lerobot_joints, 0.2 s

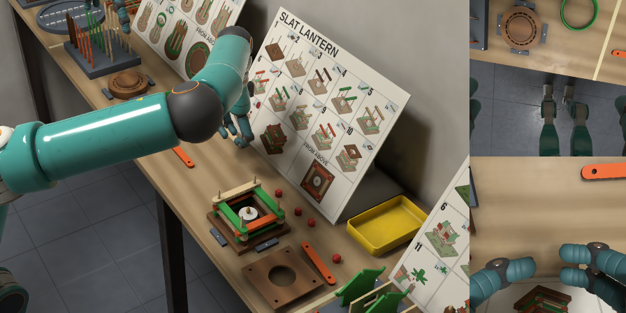R joints 125 65 -96 85 106 -80 -39, 587 -217 77, -1 0 -100, 13 99 0, 19, tips 0 -19 130, 12 18 131, -12 17 131. L joints 136 61 -75 91 -67 104 -27, 509 129 263, 0 0 -100, 0 -100 0, 126, tips 0 75 145, 12 -74 147, -12 -74 147. Torso joints 360. Base. Camera -110 -1078 953, 49 60 -64, 77 -63 0
{"right_j1.pos": 125.3, "right_j2.pos": 64.6, "right_j3.pos": -96.3, "right_j4.pos": 84.8, "right_j5.pos": 106.3, "right_j6.pos": -79.7, "right_j7.pos": -38.6, "right_grip.pos": 15, "right_thumb_x.pos": 0.0, "right_thumb_y.pos": -18.7, "right_thumb_z.pos": 129.7, "right_index_x.pos": 11.5, "right_index_y.pos": 17.7, "right_index_z.pos": 131.0, "right_middle_x.pos": -11.5, "right_middle_y.pos": 17.5, "right_middle_z.pos": 131.1, "left_j1.pos": 135.9, "left_j2.pos": 61.1, "left_j3.pos": -74.6, "left_j4.pos": 90.6, "left_j5.pos": -67.3, "left_j6.pos": 104.0, "left_j7.pos": -26.9, "left_grip.pos": 100, "left_thumb_x.pos": 0.0, "left_thumb_y.pos": 75.1, "left_thumb_z.pos": 145.4, "left_index_x.pos": 11.5, "left_index_y.pos": -74.1, "left_index_z.pos": 146.5, "left_middle_x.pos": -11.5, "left_middle_y.pos": -74.1, "left_middle_z.pos": 146.5, "t1.pos": 359.8, "forward.pos": 0.0, "left.pos": 0.0, "turn_left.pos": 0.0}

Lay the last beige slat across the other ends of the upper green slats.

{"right_j1.pos": 123.5, "right_j2.pos": 53.4, "right_j3.pos": -94.7, "right_j4.pos": 70.3, "right_j5.pos": 106.1, "right_j6.pos": -80.3, "right_j7.pos": -41.8, "right_grip.pos": 15, "right_thumb_x.pos": 0.0, "right_thumb_y.pos": -18.7, "right_thumb_z.pos": 129.8, "right_index_x.pos": 11.5, "right_index_y.pos": 17.4, "right_index_z.pos": 130.9, "right_middle_x.pos": -11.5, "right_middle_y.pos": 17.4, "right_middle_z.pos": 131.0, "left_j1.pos": 135.9, "left_j2.pos": 61.2, "left_j3.pos": -74.6, "left_j4.pos": 90.7, "left_j5.pos": -67.3, "left_j6.pos": 103.9, "left_j7.pos": -26.9, "left_grip.pos": 100, "left_thumb_x.pos": 0.0, "left_thumb_y.pos": 75.1, "left_thumb_z.pos": 145.4, "left_index_x.pos": 11.5, "left_index_y.pos": -74.1, "left_index_z.pos": 146.5, "left_middle_x.pos": -11.5, "left_middle_y.pos": -74.1, "left_middle_z.pos": 146.5, "t1.pos": 359.8, "forward.pos": 0.0, "left.pos": 0.0, "turn_left.pos": 0.0}
